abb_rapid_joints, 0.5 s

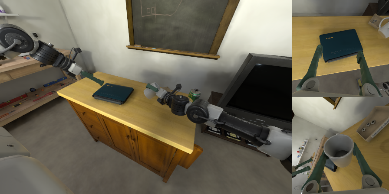R joints 109 6 -93 81 -5 -25 -46, 723 228 106, 59 76 -27, 37 -55 -75, 77. L joints 57 89 -2 108 -71 2 -85, 586 572 173, 62 -17 -76, -26 -97 0, 124. Torso joints 359. Camera 221 37 479, 70 34 -63, 44 -90 0
T_ROB_R: MoveAbsJ [108.9,5.7,-92.7,81.4,-4.6,-25.4,-46.5], vmax, fine, tool0;
T_ROB_R: g_MoveTo 77.3;
T_ROB_L: MoveAbsJ [57.2,88.5,-2.5,107.6,-70.8,2.5,-85.2], vmax, fine, tool0;
T_ROB_L: g_MoveTo 123.6;
Set_torso [358.7];

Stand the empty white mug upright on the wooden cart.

T_ROB_R: MoveAbsJ [116.1,6.4,-99.6,88.6,-8.5,-27.9,-55.7], vmax, fine, tool0;
T_ROB_R: g_MoveTo 56.0;
T_ROB_L: MoveAbsJ [57.6,88.5,-2.5,107.6,-71.1,2.5,-85.2], vmax, fine, tool0;
Set_torso [357.5];
